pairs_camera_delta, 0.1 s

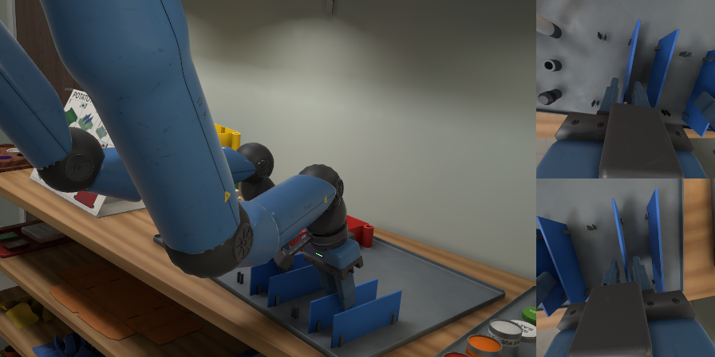R 126 207 1039, 21 86 46, 63 24 -74, 27. L 21 166 1160, 22 86 45, 63 23 -74, 27. Base. Camera 527, 6 -96 -27

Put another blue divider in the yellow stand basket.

R: position x=+1 y=+7 z=+4 rotation rx=+0.1 ry=+0.0 rz=-0.1 | L: position x=+1 y=+7 z=+4 rotation rx=+0.1 ry=+0.0 rz=-0.1 | base forward=+0 left=+0 turn_left=+0.0
